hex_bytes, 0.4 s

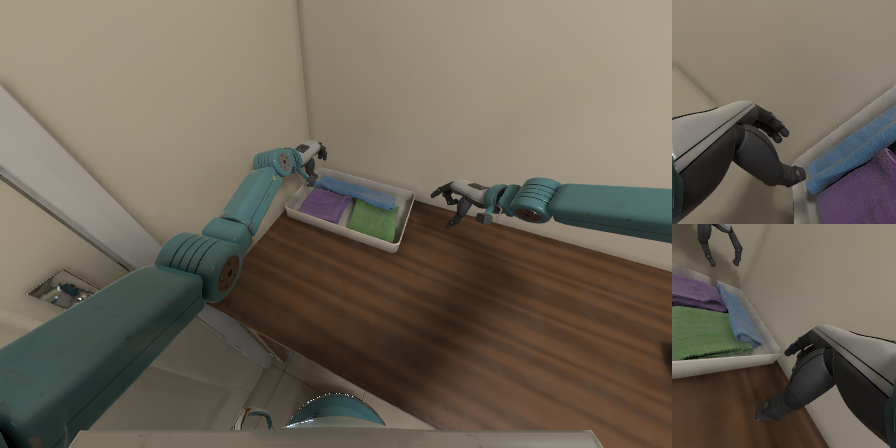R 302 451 452, -23 95 20, -24 -26 93, 60, tips 15 -4 125, 15 99 126, 6 43 74. L -55 420 617, 23 87 44, -34 50 -80, 53, tips 15 -13 125, 21 -81 126, 4 -81 125. Base. Head 0 49. Camera 1353, 0 75 66, 100 0 0

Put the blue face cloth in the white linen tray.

8927BC7087847C78C64197FF7DD7F47FF8217F580080080085E7D175380080080000080B8F57EA80173A8037FF705803800800800800800
